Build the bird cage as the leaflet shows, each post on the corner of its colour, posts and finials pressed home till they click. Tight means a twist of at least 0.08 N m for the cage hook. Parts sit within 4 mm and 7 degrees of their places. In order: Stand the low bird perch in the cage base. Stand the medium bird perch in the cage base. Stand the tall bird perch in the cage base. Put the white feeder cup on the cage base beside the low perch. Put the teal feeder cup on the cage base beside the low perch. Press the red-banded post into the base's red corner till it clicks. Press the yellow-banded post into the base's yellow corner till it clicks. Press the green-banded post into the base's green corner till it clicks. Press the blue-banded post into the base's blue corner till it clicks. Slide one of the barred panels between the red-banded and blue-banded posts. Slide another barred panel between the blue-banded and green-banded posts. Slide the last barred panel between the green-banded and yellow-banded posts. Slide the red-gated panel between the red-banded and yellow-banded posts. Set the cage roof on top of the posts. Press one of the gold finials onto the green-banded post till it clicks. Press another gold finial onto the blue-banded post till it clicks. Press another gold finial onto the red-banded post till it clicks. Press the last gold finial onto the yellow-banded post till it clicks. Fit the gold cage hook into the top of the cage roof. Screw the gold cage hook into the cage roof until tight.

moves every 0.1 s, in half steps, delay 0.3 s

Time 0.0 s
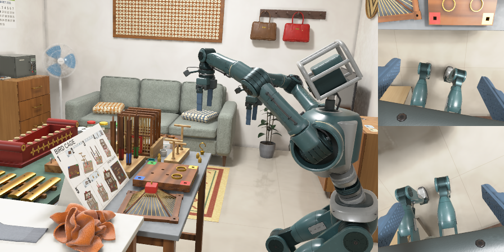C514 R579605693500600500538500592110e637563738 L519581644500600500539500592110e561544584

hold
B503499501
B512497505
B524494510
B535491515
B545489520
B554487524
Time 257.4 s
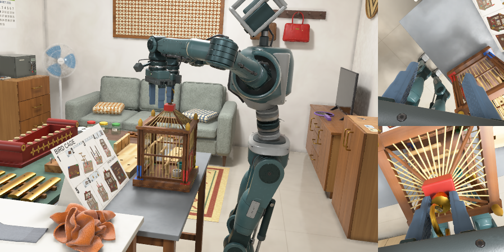C514 R481581673499600500551500586024e512534741 L473571590500600500450500587064e524518536

R498500500500610500500
R500500500500608500500
R500500500500610500500
R500500500500610498500
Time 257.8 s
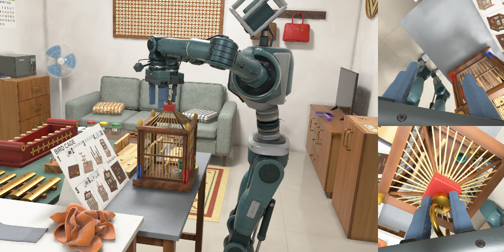C514 R481581673499600501597501523024e512532740 L473571590500600500450500587064e524518536

R500500500500608498500
R500500500500608500500
R500500500500610500500
R500500500500610500500
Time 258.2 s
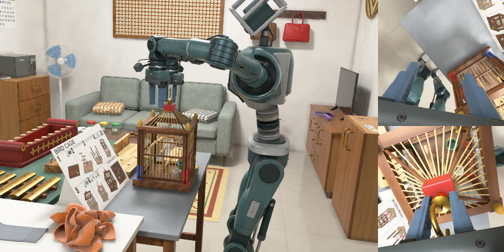C514 R481581673500600501590500456025e512532740 L473571590500600500450500587064e524518535

R500500500500610500500
R500500500500610500500
R500500500500608500500
R500500500500608500500
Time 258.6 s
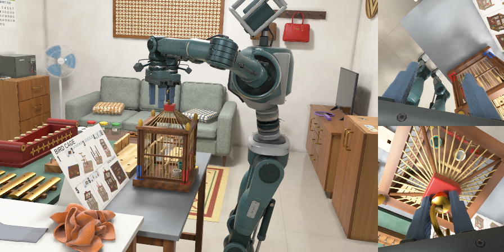C514 R481581673501600501531501405024e512530740 L473571590500600500450500587064e524518536

R500500500500608500500
R500500500500610498500
R500500500500608498500e502486500
R500500500500610500500
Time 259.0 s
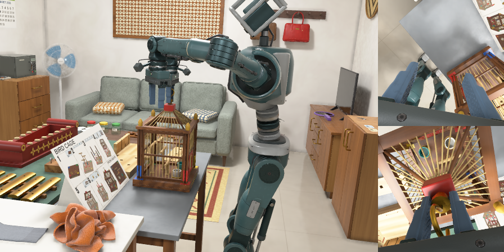C514 R481581673501600500453501412024e512529740 L473571590500600500450500587064e524518535

R500500500500610500500
R500500500500602500500
R500500500500566500500
hold
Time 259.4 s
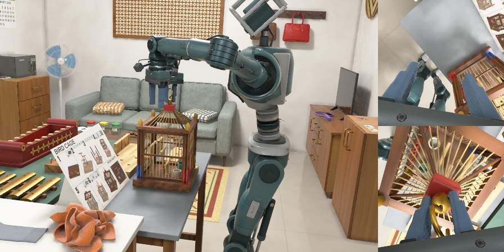C514 R481581673501600499404501471024e513527741 L473571590500600500450500587064e524518536

hold
hold
R500500500500500500525
hold
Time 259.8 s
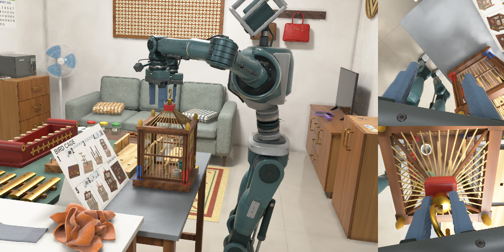C514 R481581673501600499400501500024e513526741 L473571590500600500450500587064e524518536

hold
hold
hold
hold
R500500500500478500500
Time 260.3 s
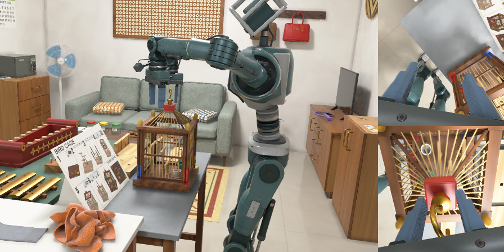C514 R481581673501600499400501500049e513526741 L473571590500600500450500587064e524518536

R500500500500436500500
R500500500500406500500
R500500500500396500500
R500500500500396500500
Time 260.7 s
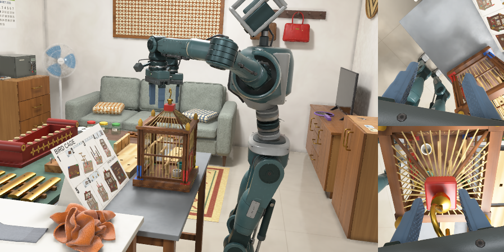C514 R481581673501600499402501479049e513527741 L473571590500600500450500587064e524518536

R500500500500396500500
R500500500500394500500
R500500500500394500500
R500500500500394500500
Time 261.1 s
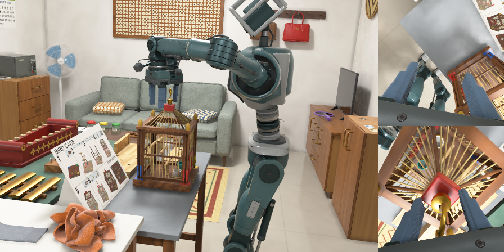C514 R481581673502600500435501424049e512529741 L473571590500600500450500587064e524518536

R500500500500394500500
R500500500500396500500
R500502500500396500500
R500502500500396500500
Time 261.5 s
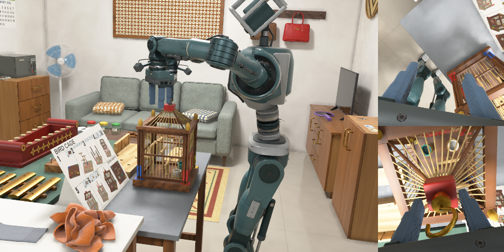C514 R481581673502600501507501400049e512530740 L473571590500600500450500587064e524518536

R500500500500394500500
R500500500500394500500
R500500500500394498500
R500500500500396498500
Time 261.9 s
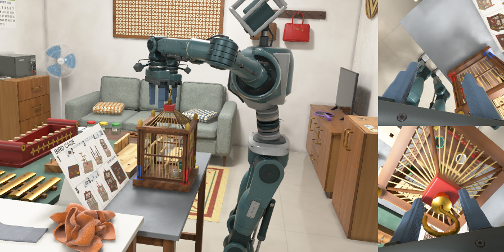C514 R481581673501600502574501433049e512532740 L473571590500600500450500587064e524518536

R500500500498396500500e500498500
R500500500498396500500
R498500500500396500500
R498500500500418500500
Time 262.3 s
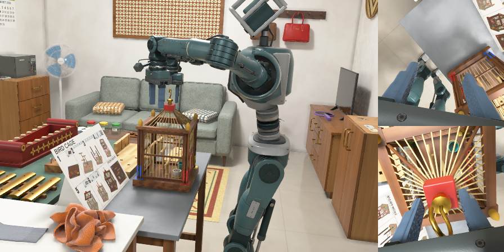C514 R481581673500600502600500504049e512533740 L473571590500600500450500587064e524518536

R500500500500458500500
hold
hold
hold
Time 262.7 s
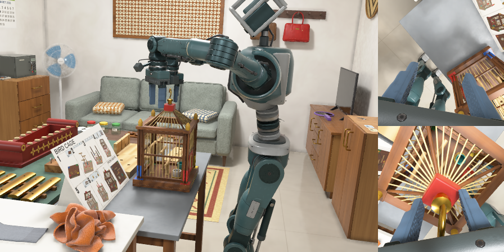C514 R481581673499600501578500563049e512533740 L473571590500600500450500587064e524518536

R500500500500500500471
hold
hold
hold
